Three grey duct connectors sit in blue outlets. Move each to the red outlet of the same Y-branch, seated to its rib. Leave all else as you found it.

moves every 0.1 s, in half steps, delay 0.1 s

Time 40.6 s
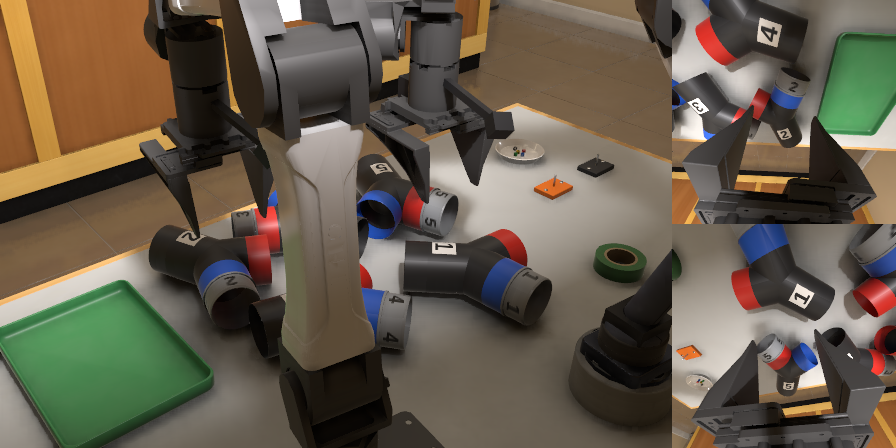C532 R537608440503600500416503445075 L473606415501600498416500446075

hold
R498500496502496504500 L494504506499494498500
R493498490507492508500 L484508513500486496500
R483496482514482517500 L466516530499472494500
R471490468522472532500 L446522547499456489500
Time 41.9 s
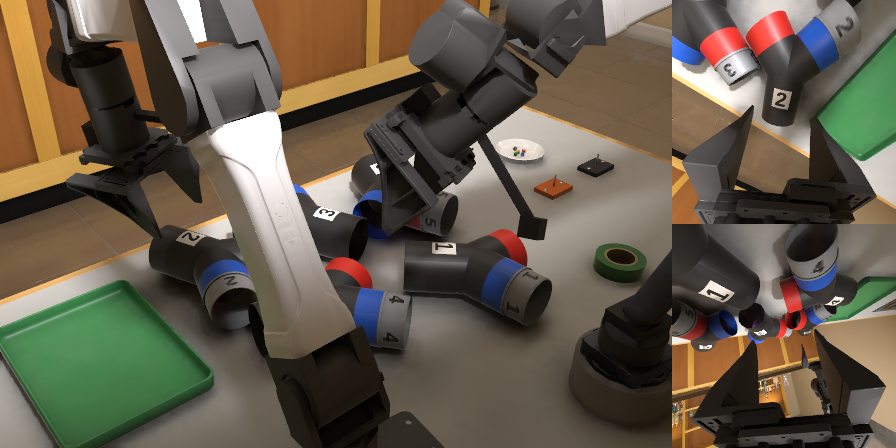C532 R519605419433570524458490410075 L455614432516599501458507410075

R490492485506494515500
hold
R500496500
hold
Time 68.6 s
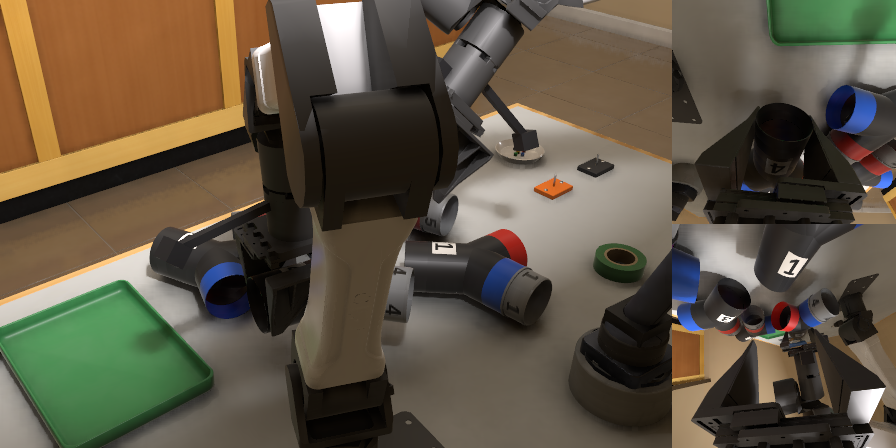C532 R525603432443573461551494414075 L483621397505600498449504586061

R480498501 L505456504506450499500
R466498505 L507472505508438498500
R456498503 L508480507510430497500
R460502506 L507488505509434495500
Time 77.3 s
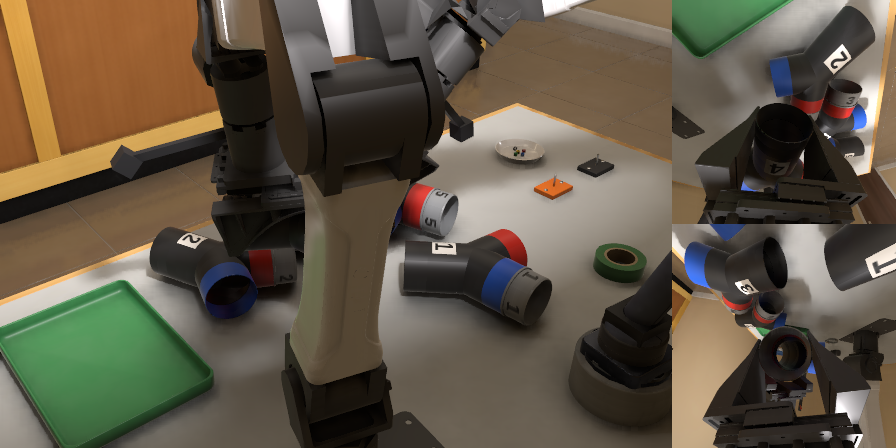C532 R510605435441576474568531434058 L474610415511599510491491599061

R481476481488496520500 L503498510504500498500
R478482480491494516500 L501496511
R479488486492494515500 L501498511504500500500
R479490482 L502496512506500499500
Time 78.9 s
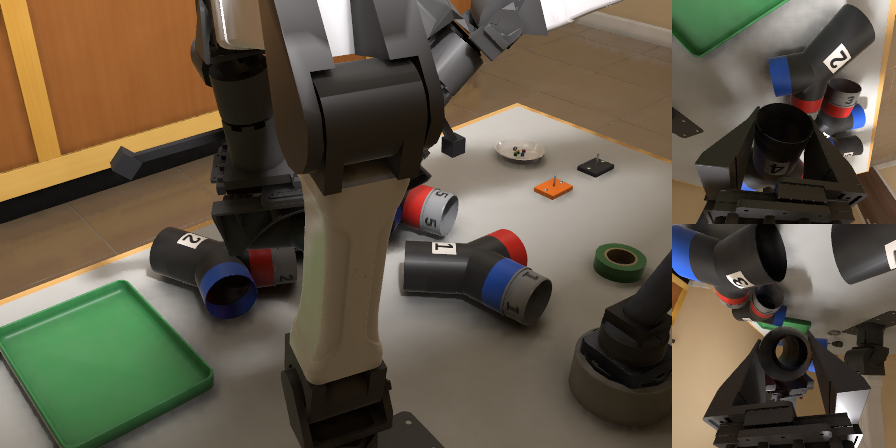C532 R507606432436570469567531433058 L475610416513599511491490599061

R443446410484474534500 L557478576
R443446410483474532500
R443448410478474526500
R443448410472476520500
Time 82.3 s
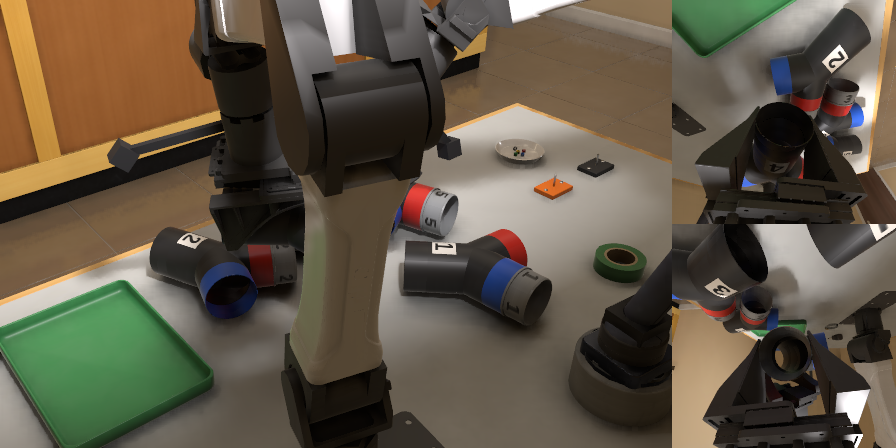C532 R506607430445574462567512427074 L474608415511599510491491599061

hold
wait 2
R504494500 L511502494501494497500
R513490507 L516506480497484495500
R525480512 L526514459493468492500
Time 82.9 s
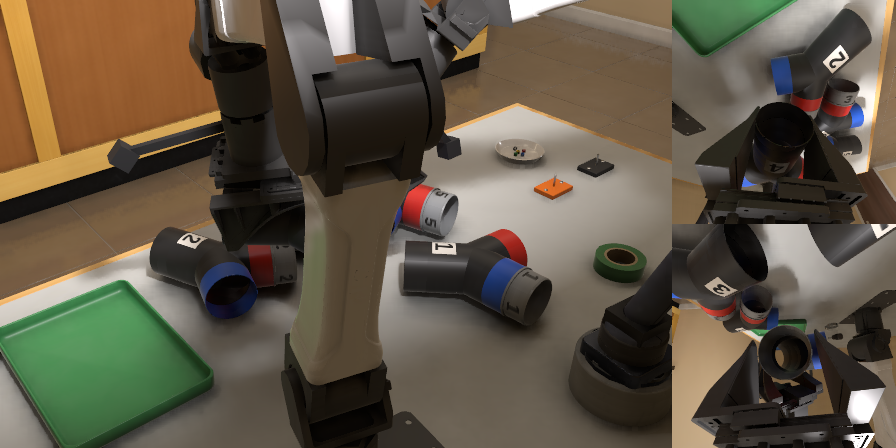C532 R506607430444574462567512426075 L474609414511599510489492599061

R535472522 L535520443491458491500
R533460528 L538526436489454492500
R529456525 L534528441490458494500
R519458515 L524524460493470495500
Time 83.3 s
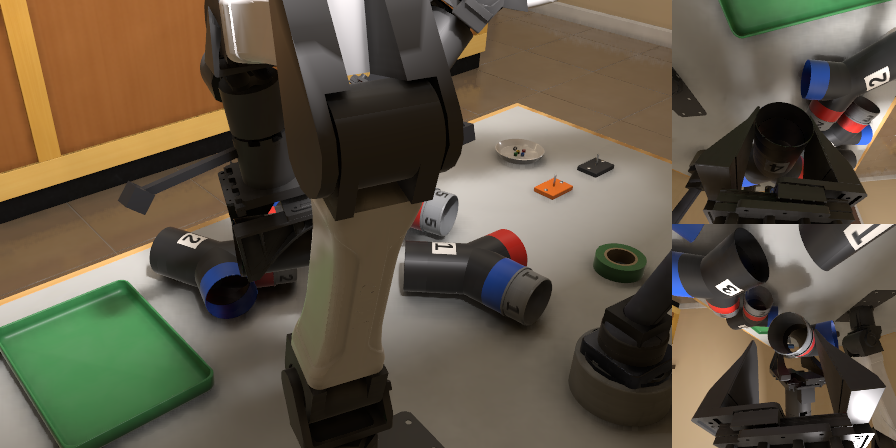C532 R512601434445574461567512426075 L480613402514599505460501592061

R510464506 L516518480496484497500
R503474501 L509510495
L504504500502498499500
hold
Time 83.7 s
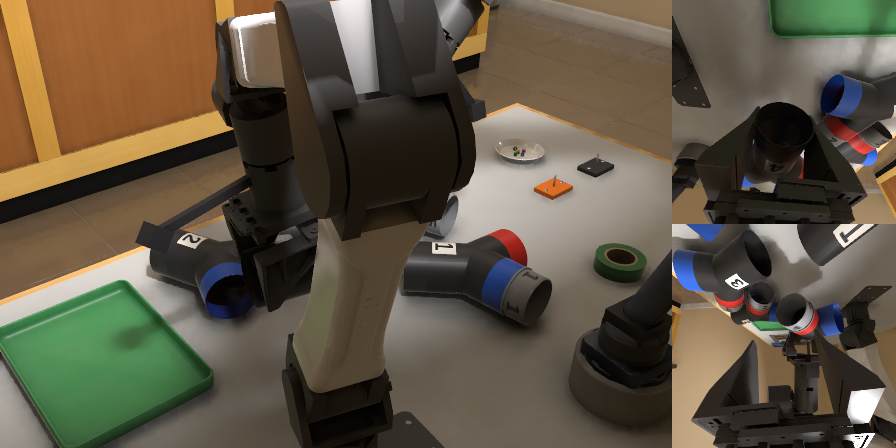C532 R513597436445574461567511426075 L483617398515599503451504587061

hold
L505506504
L506518503502498499500
L505534502500498500500
L503548501498500501500
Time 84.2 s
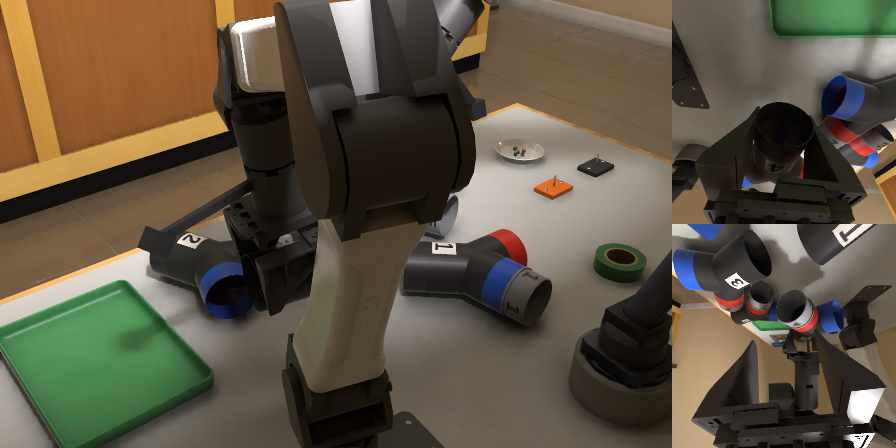C532 R513597436445574461567511426075 L483618398515599504450504587061

L502556499
L499556498
L500548500
L501540502
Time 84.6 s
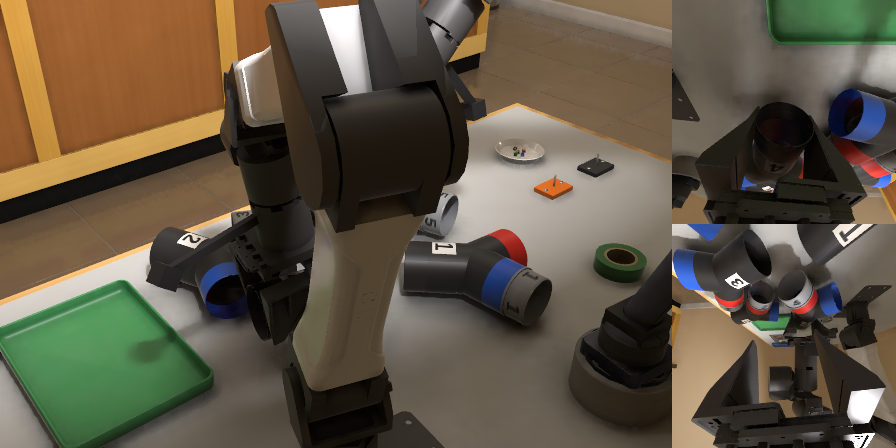C532 R513597436445574461567511426075 L483630397515599503450505587061

L500528500
L500518500500498500500
L498510501
hold
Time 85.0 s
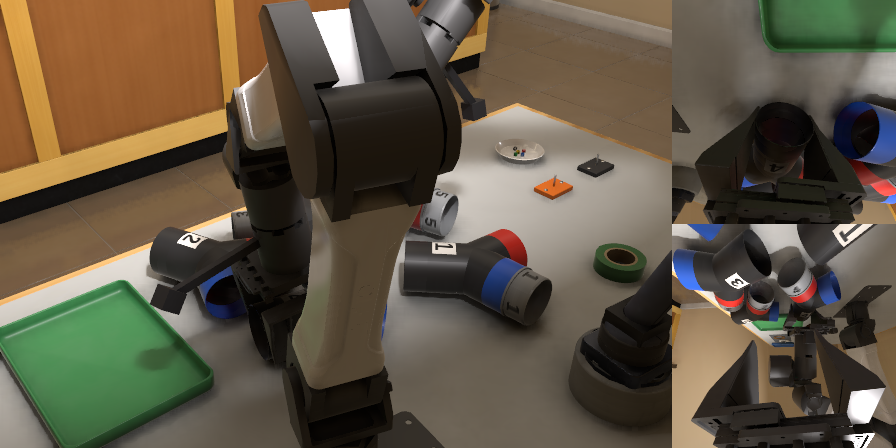C532 R513597436445574461567511426075 L483634397515599503450505586061

hold
L500508500500500500514
hold
hold
hold
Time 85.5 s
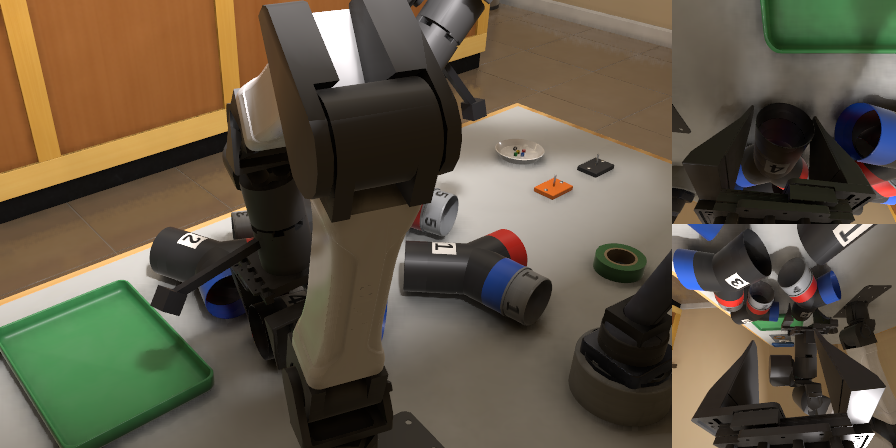C532 R513597436445574461567511426075 L483634397515599503450505586075

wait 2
R514490504497506504500 L499500503
R526490506494514501500 L499488503
R549496510490526499500 L499468503
R567502514487538498500 L501448506
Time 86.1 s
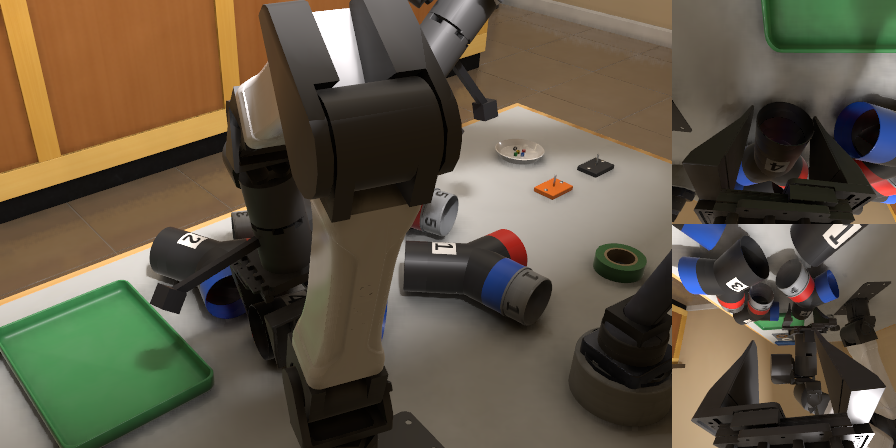C532 R518596437442573464560508420075 L484632397515599502450506586075

R592506519482552496500 L509438513503504501500
R605504523478560496500 L526438522503510501500
R611506524474564498500 L550448534504518498500
R608510524473562501500 L571462548504526498500
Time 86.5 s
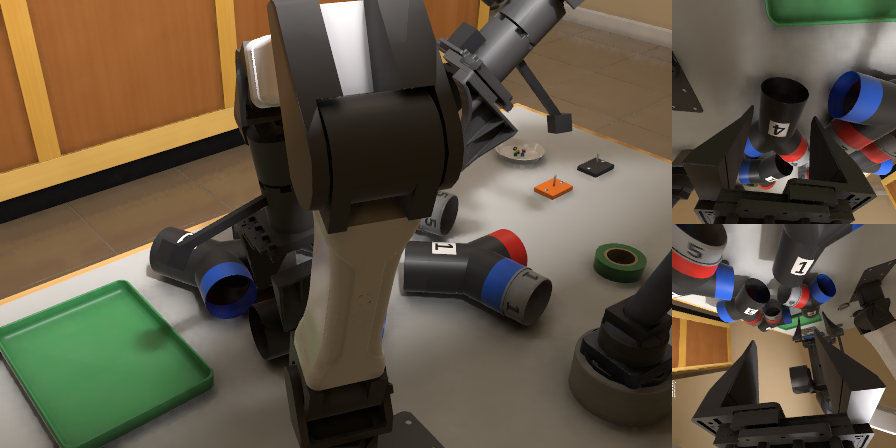C532 R538597441431569478525494403075 L489621401515599503456504590075

R599512519473556501500 L590476561503532496500
R585510518476548502500 L603486569503536496500
R564508513483534502500 L611486572502538495500
R546508509489522501500 L612486574503538494500
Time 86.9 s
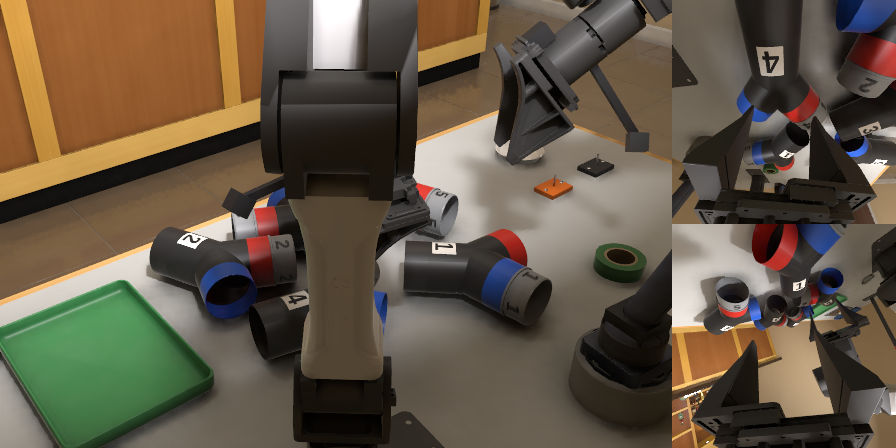C532 R554598444425565491493478403075 L508617414518598501479503598075

R525506505495512498500 L600488569503534494500
L586492558503530496500
L561496542501522497500
L541498526499516498500
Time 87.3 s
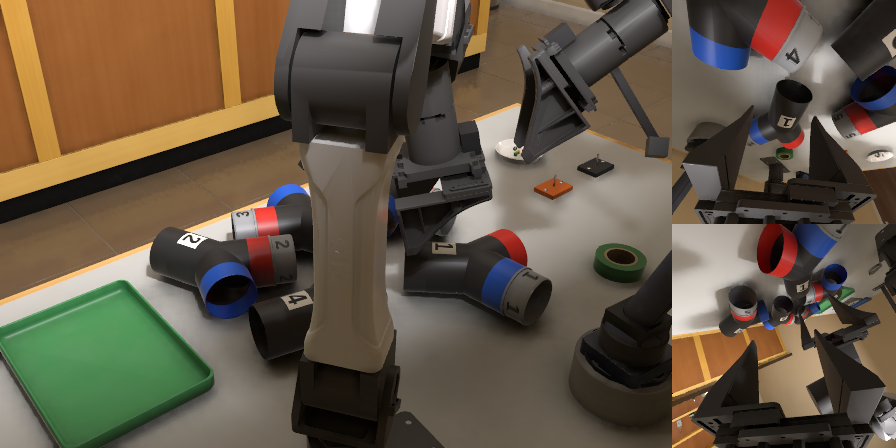C532 R557598445424565492489476404075 L525615426521598499500501600075

L521500514
L510500506
hold
hold
L500512500499502498500
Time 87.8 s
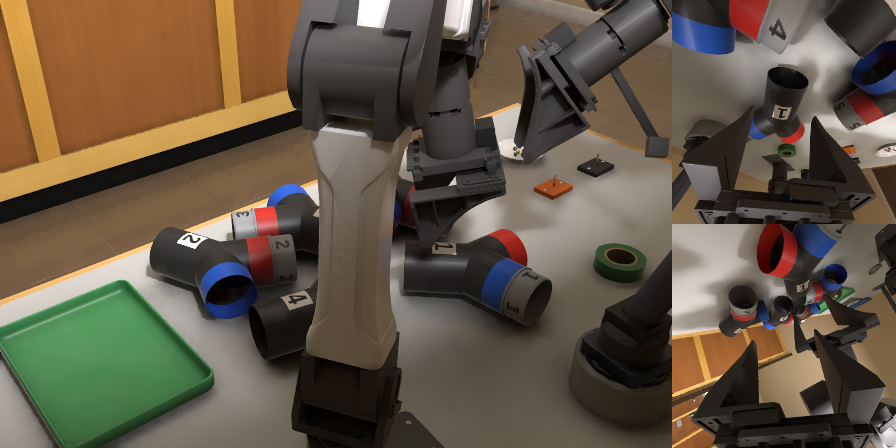C532 R557598444424565492489476404075 L527615427521598498503502600075

L496524497
L494538497
L489546501498502501500
L492552502
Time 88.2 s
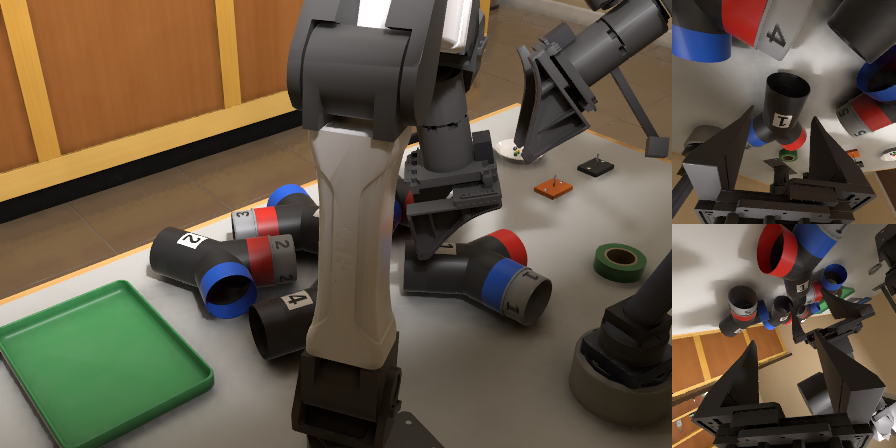C532 R557598445424565492489476404075 L525621428521598497504502600075

L496554500501500502500
L497552499
L494548501
L498538501
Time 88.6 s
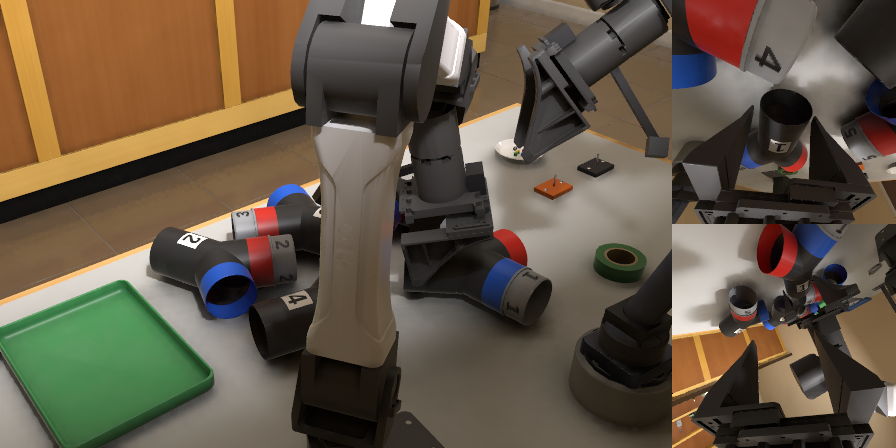C532 R557598445424565492489476404075 L525629428520598498504501600075

L497526499
L496514500
L497508499
hold
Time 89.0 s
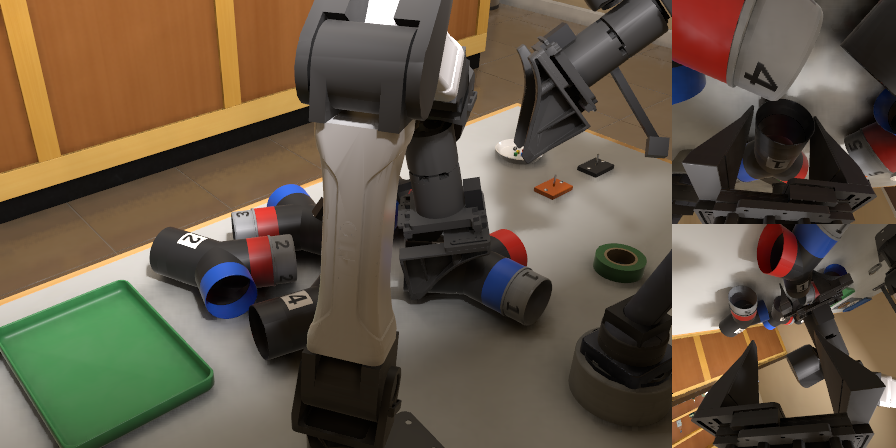C532 R557598445424565492489476404075 L525633428520598498504501600075

hold
L497504499498500501460
L497504499498500501460
L496504500500500500460
L498504501500500500490
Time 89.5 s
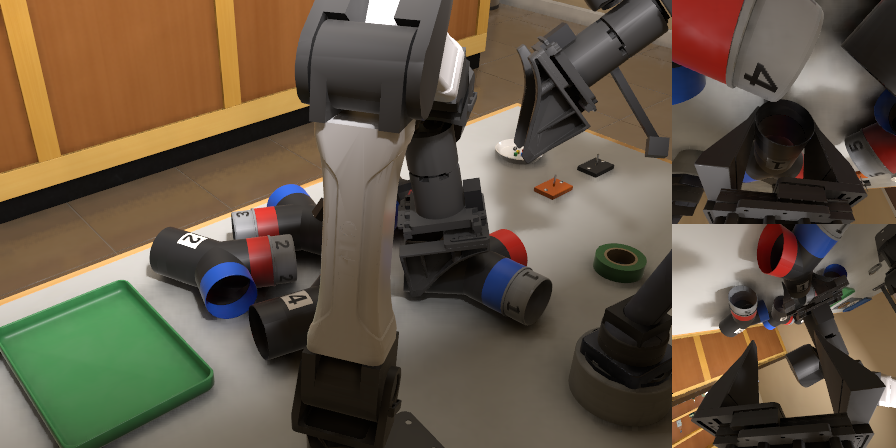C532 R557598445424565492489476404075 L525634428520598498504501600061

L497504499498500501490
L497504499498500501490
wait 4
L497494499
L499480498
L500454500500500500500
L497430504502498499500
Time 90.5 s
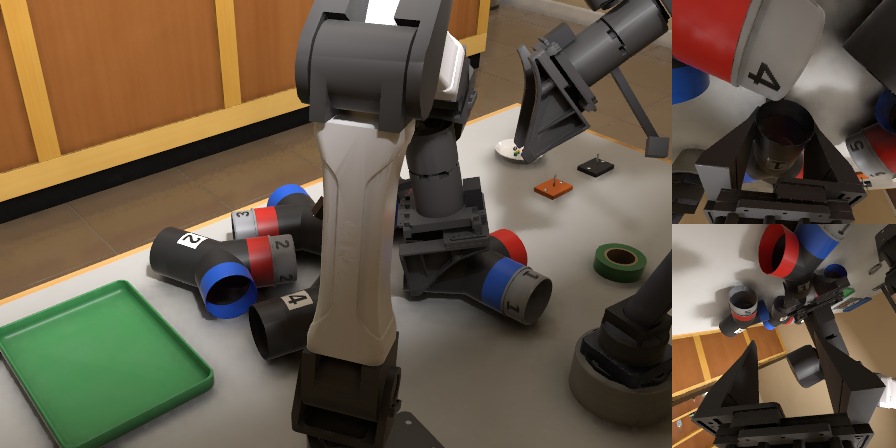C532 R557598445424565492489476404075 L525632427520598496505503600061

L492416502504490500500
L486420494503480501500
R500508496500500500500 L471438484503462501500
R493512488500496500500 L461456478501446502500
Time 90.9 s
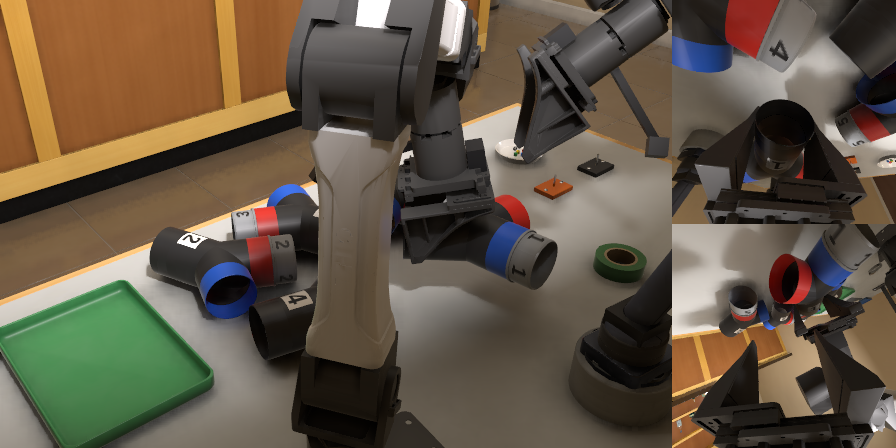C532 R557598444424565492489476404075 L523618426519598499495502600061

R482518475499490498500 L453470471501434502500
R472522465499486498500 L448478467500426500500
R467528459500484500500 L450486466500430500500
R467528461500484500500 L454490470502438499500
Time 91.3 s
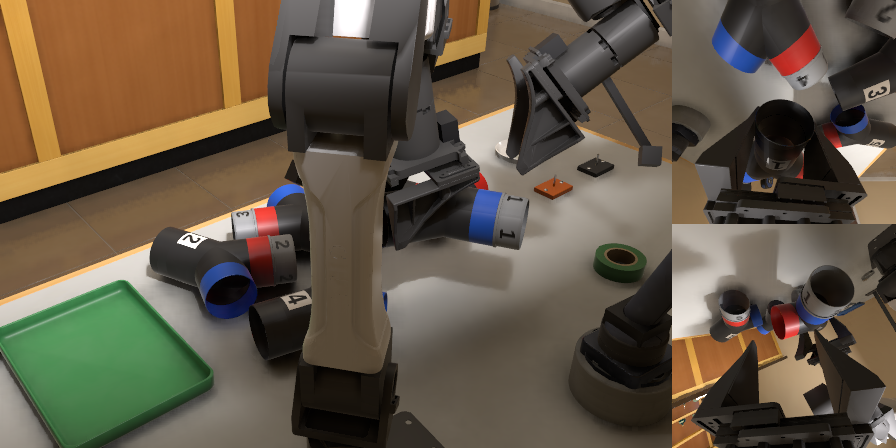C532 R553602439425565486497475403075 L513612421517598507451502587061

R474524469500486500500 L465492478502454499500
R481518478500492500500 L477494487502470499500
R491510487500496500500 L489496497502484499500
hold
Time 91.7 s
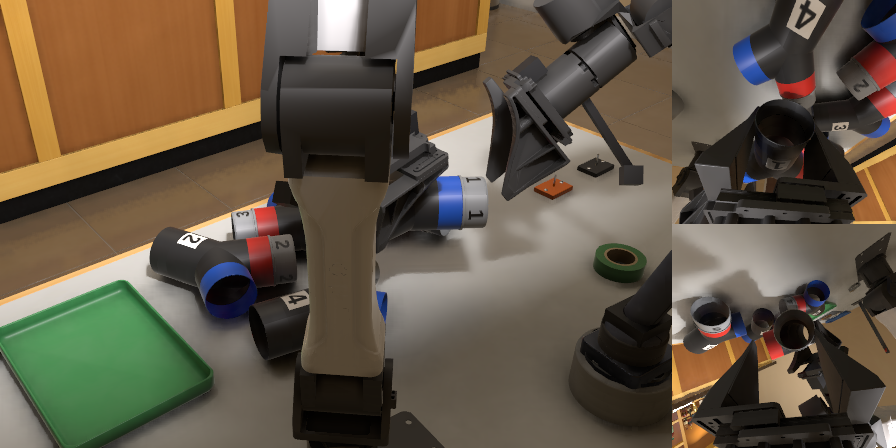C532 R548605433426565480504476403075 L507612417515598511429502570061

L498498501
hold
R497506499
R494510497
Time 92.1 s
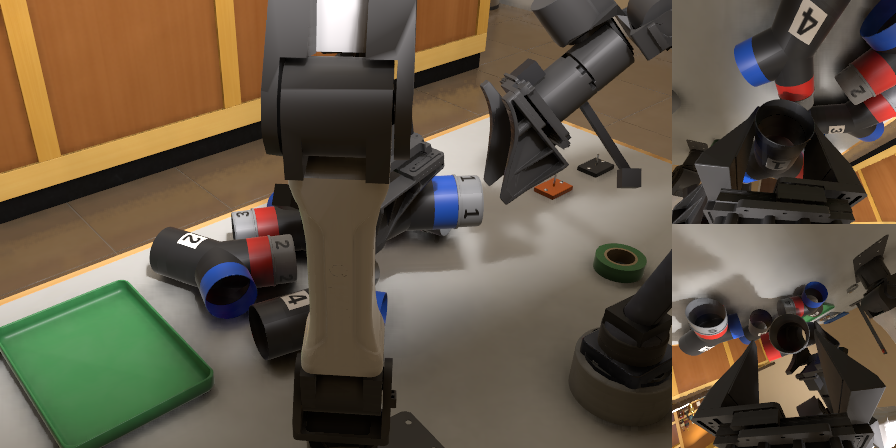C532 R548605433427565480505476403075 L507612416515598511428503569061

R487514493499500498500
R475516488497502499500
R464516488496502502500
R459514488
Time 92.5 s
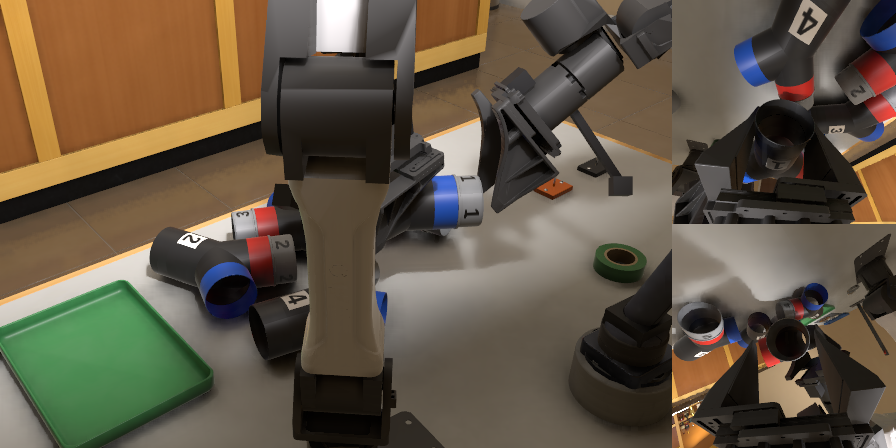C532 R545608431427565480504474403075 L507612416515598511428503569061

R464512492
R470508496
R478502498
hold
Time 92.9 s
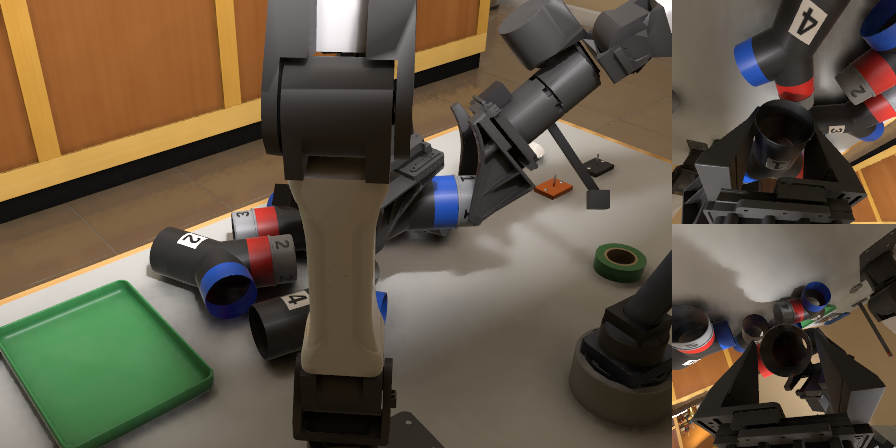C532 R539611430426564479504474404075 L507612416515598511428503569061

R492498498
hold
hold
R496496500500502500460
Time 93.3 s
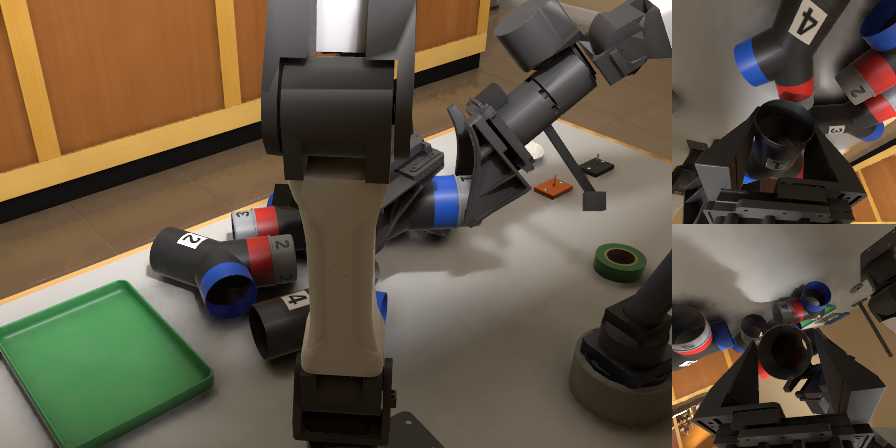C532 R538611430426564479505474404075 L507612416515598511428503569061

R494496501500502500460
R496498500500500500460
R496498500501500502490
R497498499501500502490
R496498502500502500490
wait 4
R515514499500500491500 L484498495500496509500
R535530497499500482500 L467500490497494515500
R554546496498500471500 L452498487496492522500
R572558495498500462500 L437498484496488530500
R587566496507498458500 L429496482494486535500
